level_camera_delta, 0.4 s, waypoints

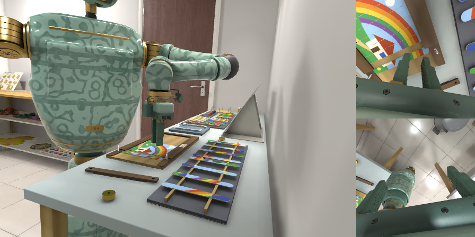R -420 -84 245, 0 100 0, -88 0 -48, 110. L -56 177 635, 0 100 -1, 52 0 -86, 22. Base. Camera 240, 1 16 99, 100 -5 0

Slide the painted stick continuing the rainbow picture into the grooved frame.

R500500500 L558498488500405500500 B500500500
